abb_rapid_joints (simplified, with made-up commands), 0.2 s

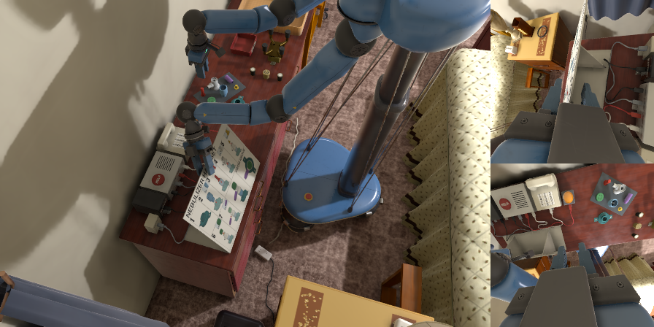R joints -40 61 48 0 -109 40, 574 205 418, 1 0 -100, 1 -100 0, 26. L joints 20 26 72 -43 -107 52, 472 513 249, -41 54 -73, 87 0 -48, 40. Torso joints 831. Base. Camera 109 1090 1470, 17 -46 -87, -96 -29 -3
T_ROB_R: MoveAbsJ [-40.5,61.2,47.9,-0.2,-108.9,39.9], v10, fine, tool0;
T_ROB_R: g_MoveTo 25.6;
T_ROB_L: MoveAbsJ [20.0,26.4,71.5,-42.8,-107.4,51.7], v10, fine, tool0;
T_ROB_L: g_MoveTo 40.0;
Set_torso [830.9];
Set_base [0.0,0.0,0.0];

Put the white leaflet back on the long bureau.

T_ROB_R: MoveAbsJ [-40.4,61.1,48.2,-0.2,-109.0,39.9], v10, fine, tool0;
T_ROB_L: MoveAbsJ [17.3,26.0,78.0,-43.3,-111.1,52.1], v200, fine, tool0;
Set_base [-0.1,-0.1,0.0];
